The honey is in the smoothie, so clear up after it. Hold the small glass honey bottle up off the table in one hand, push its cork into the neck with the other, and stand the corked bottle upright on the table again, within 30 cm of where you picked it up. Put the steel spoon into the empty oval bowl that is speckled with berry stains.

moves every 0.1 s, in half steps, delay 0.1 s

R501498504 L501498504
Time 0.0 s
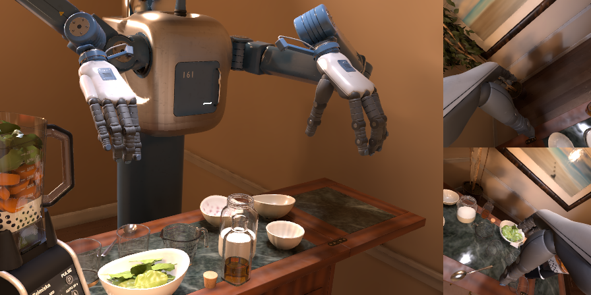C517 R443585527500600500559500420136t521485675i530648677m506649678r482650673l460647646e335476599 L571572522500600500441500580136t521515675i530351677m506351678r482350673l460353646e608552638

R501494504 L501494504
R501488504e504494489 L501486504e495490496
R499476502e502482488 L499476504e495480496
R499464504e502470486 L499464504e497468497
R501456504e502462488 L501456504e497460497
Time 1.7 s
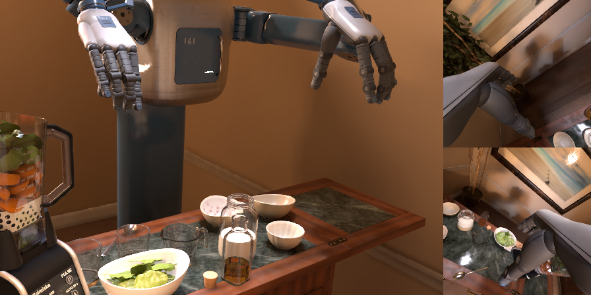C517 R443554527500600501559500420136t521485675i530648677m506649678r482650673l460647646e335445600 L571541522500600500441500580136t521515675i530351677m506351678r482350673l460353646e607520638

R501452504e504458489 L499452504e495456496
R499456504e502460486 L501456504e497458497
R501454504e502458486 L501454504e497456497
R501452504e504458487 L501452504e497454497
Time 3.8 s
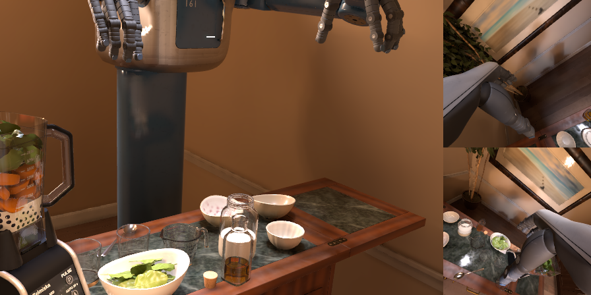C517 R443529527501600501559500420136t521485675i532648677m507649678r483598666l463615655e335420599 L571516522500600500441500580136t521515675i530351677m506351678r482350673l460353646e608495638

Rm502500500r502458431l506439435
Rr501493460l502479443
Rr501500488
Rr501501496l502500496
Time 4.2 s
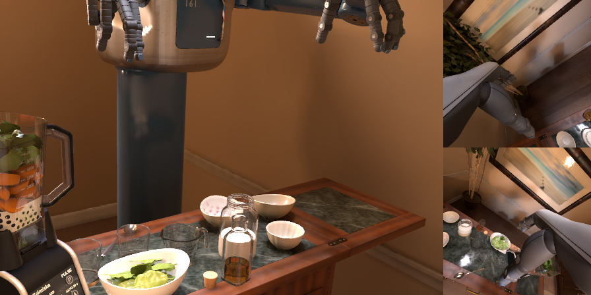C517 R443529527501600501559500419136t521484675i533648677m509649678r485557596l469555588e335420599 L571516522500600500441500580136t521515675i530351677m506351678r482350673l460353646e608495638

Rl501500497
R501498503
Rl500501498
R502500501
R503502499498498499500e496518480
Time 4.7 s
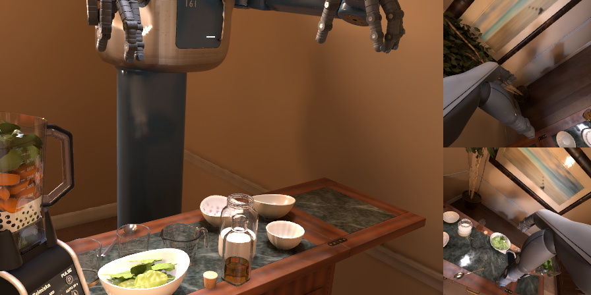C517 R444529527500600501559500420136t521484675i533648677m509649678r486557594l470555585e335420599 L571516522500600500441500580136t521515675i530351677m506351678r482350673l460353646e608495638

R501504496e492526474
R502504494498498499500e492528474
R503506492500498500500e493528470
R505510491500496500500e492534466
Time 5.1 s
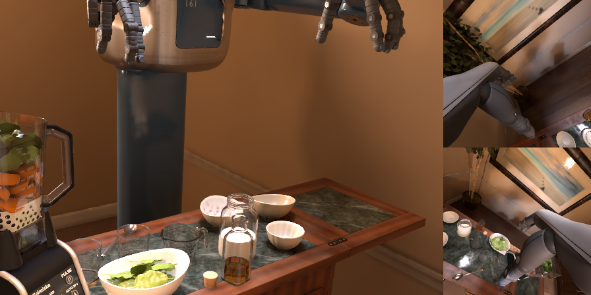C517 R444531525501600500560499420136t521484675i533648677m509649678r486557594l470555585e333425596 L571516522500600500441500580136t521515675i530351677m506351678r482350673l460353646e608495638

R506510489498496499500e490538465
R506512489e490542465
R506514487498496499500e489546463
R507516485498496499500e490552461
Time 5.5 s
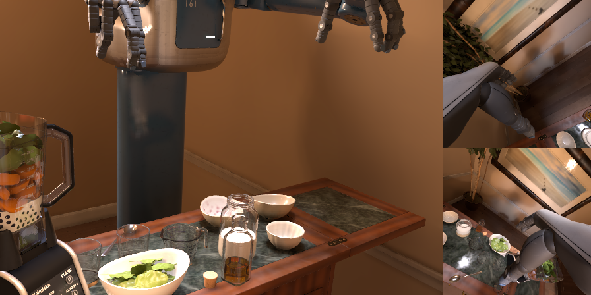C517 R445534522501600500562499422136t521484675i533648677m509649678r486557594l470555585e331432591 L571516521500600500441500580136t521515675i530351677m506351678r482350673l460353646e608495638

R509518484496496499500e488556458
R509522484496496499500e490562459
R510522482498496499500e489568456
R512524483498496499500e489574456
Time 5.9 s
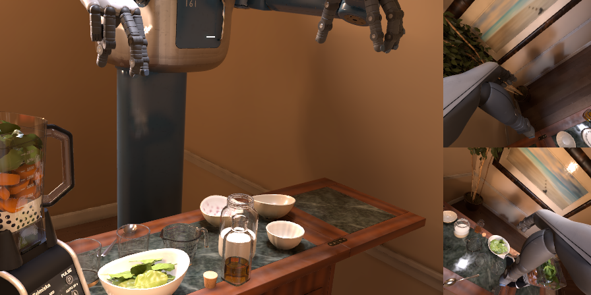C517 R447538518502600498565498424136t521484675i533648677m509649678r486557594l470555585e328443584 L571516522500600500441500580136t521515675i530351677m506351678r482350673l460353646e608495638

R513526481496496499500e494574456
R514530482496496499500e495578456
R516532482498496499500e497580457
R518532483498496499500e502586456
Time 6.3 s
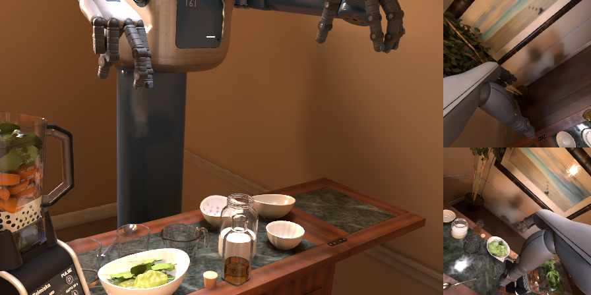C517 R450544513503600498567496426136t521484675i533648677m509649678r486557594l470555585e327456577 L571516521500600500441500580136t521515675i530351677m506351678r482350673l460353646e608495638

R521534482496496499500e504594457
R523536482496496499500e505594460
R523538482496496499500e509600461
R524540485498496499500e513602462
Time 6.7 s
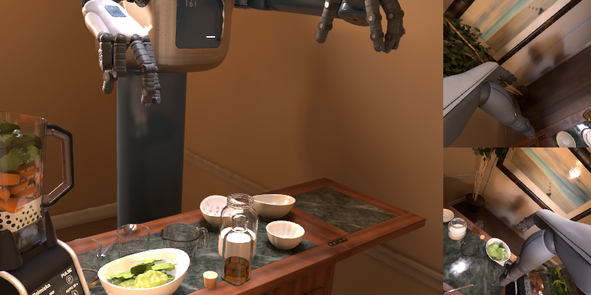C517 R454552509503600497569495428136t521484675i533648677m509649678r486557594l470555585e327472570 L571516522500600500441500580136t521515675i530351677m506351678r482350673l460353646e608495638

R528540486498496499500e514604465
R529544489498496499500e519602468
R531544489498496499500e523604470
R533544490498496499500e526602473
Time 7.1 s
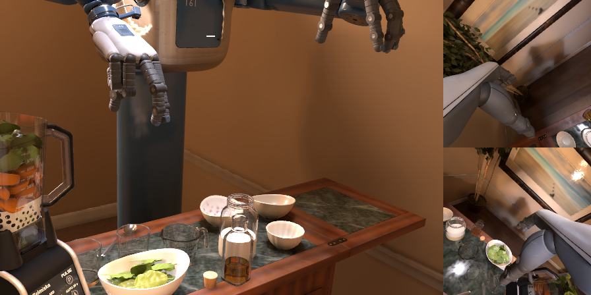C517 R459562505504600496571495430136t521484675i533648677m509649678r486557594l470555585e330490564 L571516522500600500441500580136t521515675i530351677m506351678r482350673l460353646e608495638

R534544492e529604476
R535544495498498499500
R537546497498498499500
R538546500497496501500
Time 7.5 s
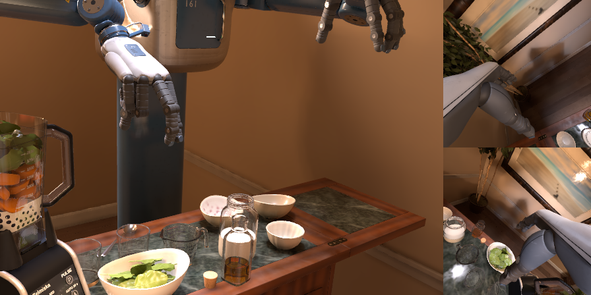C517 R466571503504600497573495431136t521484675i533648677m509649678r486557594l470555585e336508560 L571516521500600500441500580136t521515675i530351677m506351678r482350673l460353646e608495638

R539544502e545596485
R541542503500498500500e546592488
R540542505500498500500e547590492
R540542507499496502500e549584493
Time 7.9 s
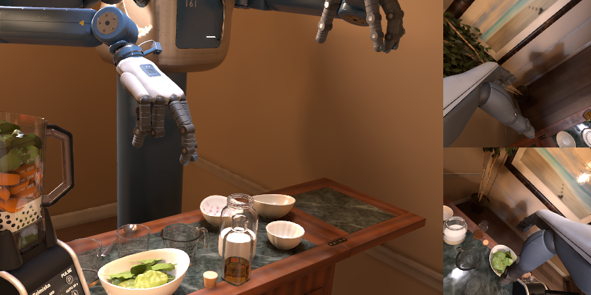C517 R474581502503600497574495433136t521484675i533648677m509649678r486557594l470555585e344525558 L571516522500600500441500580136t521515675i530351677m506351678r482350673l460353646e608495638

R541540509e550580495
R543538510500498500500e549574497
R542534512500498500500e549570499
R540532513e551566500
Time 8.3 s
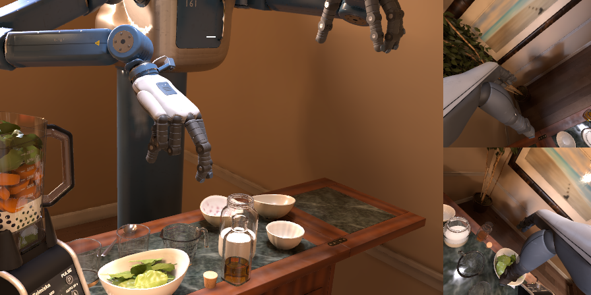C517 R483590504503600498575497434136t521484675i533648677m509649678r486557594l470555585e352539558 L571516521500600500441500580136t521515675i530351677m506351678r482350673l460353646e608495638

R537530514499498502500e548562501
R537530516499496502500e547558503
R537526516e547552503
R535524516500498500500e545548504
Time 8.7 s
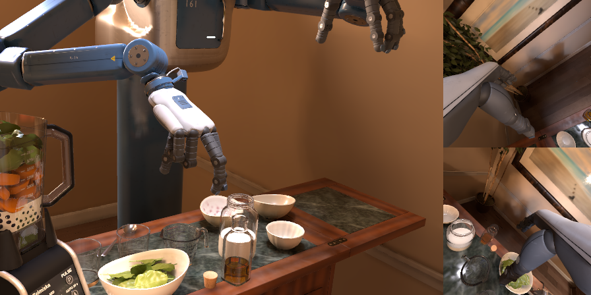C517 R491597506501600498577498436136t521484675i533648677m509649678r486557594l470555585e361550559 L571516522500600500441500580136t521515675i530351677m506351678r482350673l460353646e608495638

R533522515502498501500e543544504
R529520516e540540505
R527516515500498500500e539534504
R525514514500498500500e534530505
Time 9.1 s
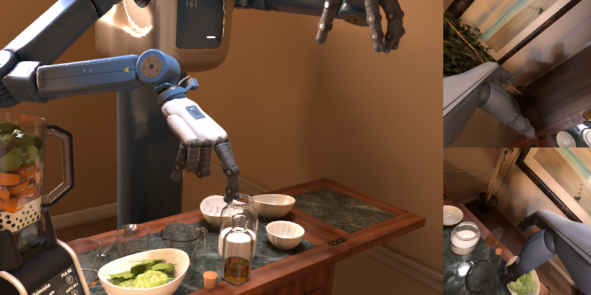C517 R497602509501600500578499437136t521484675i533648677m509649678r486557594l470555585e367557560 L571516521500600500441500580136t521515675i530351677m506351678r482350673l460353646e608495638

R521512513e533526502
R519510513e531522502
R515506511499498502500e527520502
R512504508
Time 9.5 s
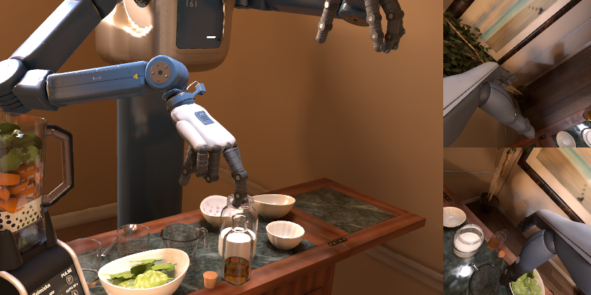C517 R501605511501600500578500438136t521484675i533648677m509649678r486557594l470555585e372561561 L571516522500600500441500580136t521515675i530351677m506351678r482350673l460353646e608495638

R508502507
hold
R503498505
hold
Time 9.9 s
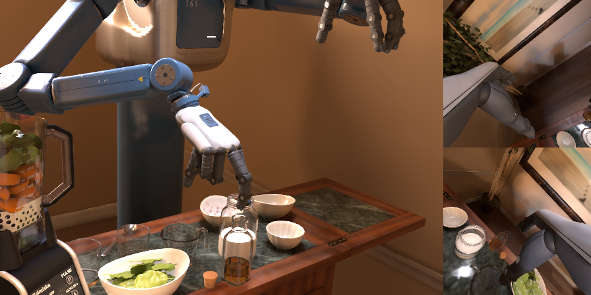C517 R503606511500600500579500438136t521484675i533648677m509649678r486557594l470555585e373562561 L571516522500600500441500580136t521515675i530351677m506351678r482350673l460353646e608495638

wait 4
R500496506
R500494506
hold
R501496504
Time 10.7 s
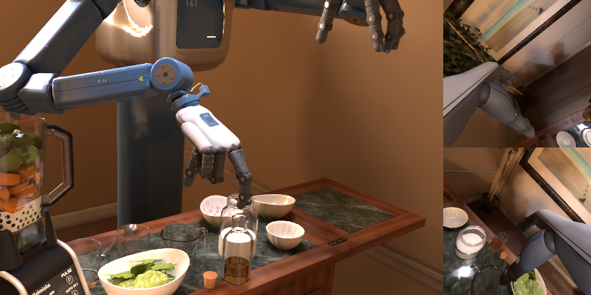C517 R503605512500600500579500438136t521484675i533648677m509649678r486557594l470555585e373562561 L571516522500600500441500580136t521515675i530351677m506351678r482350673l460353646e608495638

hold
hold
R501498503t500502501i501495501m500498500 L497508508495498503500t500498501i500502501m500502500r500502500l500502501
R504498501t500506501i501491501m500494500 L492520512489496507500t500495501i500505501m500506500r500506500l500504502
R508496503t500508501i500490500m500491500 L487538521482494515500t500492501i500508501m500509500r500509500l500506503
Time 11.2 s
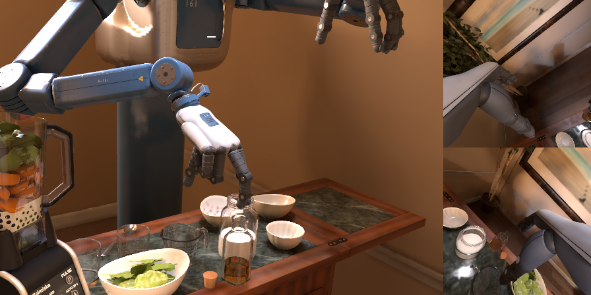C517 R503605512500600500579500438136t521487676i534642678m509646678r486557594l470555585e373563561 L570518522498600497440501580136t522513676i530356678m506354678r482353673l460355647e609498640

R512496502t500509501i500490500m500490500 L481550525477492520500t500490501i500508500m500510500r500510500l500506503
R512496502t500510500i500491500m500490500 L477564530472492522500t500490500i500503498m500510500r500510500
R513498500t500510500i500490500m500490500 L475568530471492524500t499490500m500510500r500510500l500503502
R511498499t500510500i500490500m500489500 L475572532470490526500t499490500i500503499m500511500r500510500l500504502
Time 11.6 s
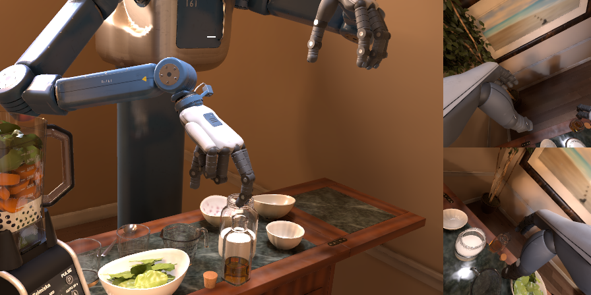C517 R505605511500600500579500438109t521501677i534629678m509633678r486557594l470555585e376563561 L565529526485596478435507575112t522499677i530365678m506367678r482367673l460361650e614515650

R513498500t500510500i500490500m500489500 L471572530470490526500t500495500i500507500m500505500r500505500l500505502e512600567
R513496500t500511500i500490500m500490500 L469572530468490525500t500496500i500505500m500504500r500504500l501506503e505600569
R513496500t500511500i500489500m500490500 L472572529468490525500i500504500l501506503e497602573
R513496498t500510500i500489500m500490500 L474572529470490526500t500501500i500499500m500501500
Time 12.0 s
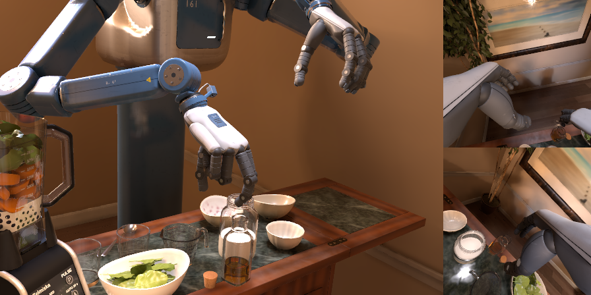C517 R508605510500600500579500438082t521514677i534615678m509619678r486557594l470555585e378564560 L559543530471585456428511568099t521493677i530372678m506374678r482374673l461368653e615535665

R513498500t500510500i500489500m500489500 L472574529470490526500t500493500i500504500m500502500l500503501
R513498500t500510500i500495500m500489500 L471574530468490525500t500499500i500501500m500501500
R513498500t500510500i500495500m500495500 L469576530468490525500t500499500e463606580
R513498500t500503500m500495500 L470574528468490525500t500503500i500501500e454602582
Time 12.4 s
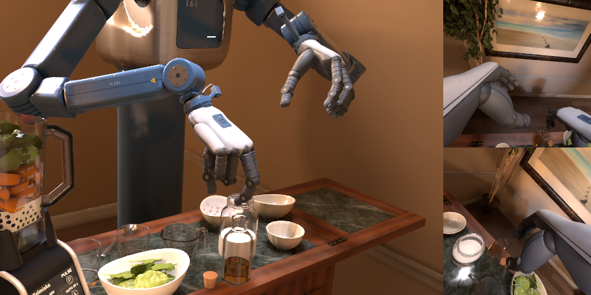C517 R510605510500600500579500438058t521527677i534605678m509606678r486557594l470555585e381565559 L553557534461568438421511561095t521491677i530373678m506375678r482374673l462374655e610557681

R513498500t500503500i500498500 L470576526468490525500e440602579
R513496500t500506499i500497499m500496499r500500499l500500499 L470576528468490525500e426604583
R513496500t500501500i501500500m500499500 L468578527468490525500e412604581
R513498500t500499500i500501500 L468576527469488524500e407596577
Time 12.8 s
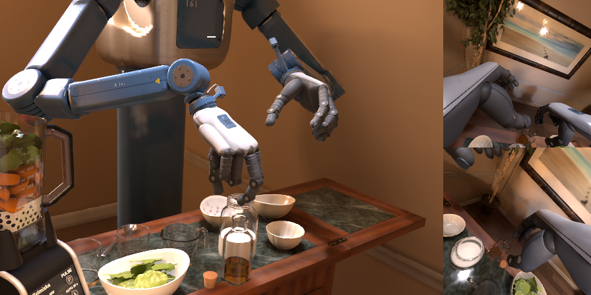C517 R513605509500600500579500438049t522532676i534602678m509602677r486557593l469555584e384566559 L546570538456546423416509553096t521492677i529375678m506375678r482374673l462375655e597577698

R511498499t500498500l501500500 L468574525469488524500e401588571
R513498500r500500501 L469572524469488524500e385584567
R513496500 L470570522471490524500e366584563
R513496500 L470568522474490523500e346578559
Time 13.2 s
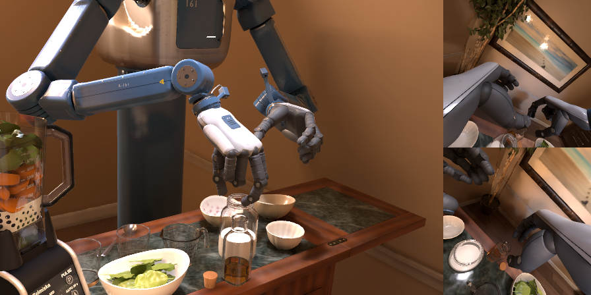C517 R515605509500600500579500438052t521530676i534603678m509603678r486557594l470555585e387566558 L540583542456522413411506546096t521492677i529375678m506375678r482374673l462375655e576593712

R510496501 L472564520474490521500e325572552
R508498501 L475556517477490520500e319558539
R506500502 L480546515482492515500e340542525
R504498501 L486532510489494509500e383522510
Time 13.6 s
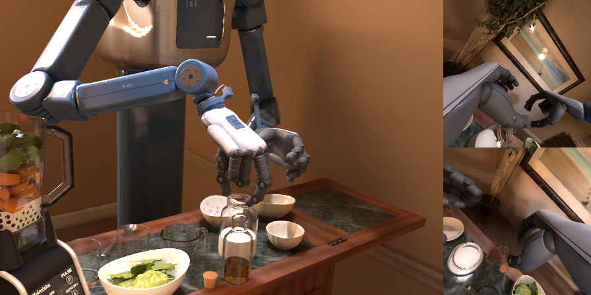C517 R517605508500600500579500438052t521530676i534603678m509603678r486557594l470555585e389567558 L535593544459503409409501541096t521492677i529375678m506375678r482374673l462375655e544605722

Le439510501
hold
L503498503499498502500
hold
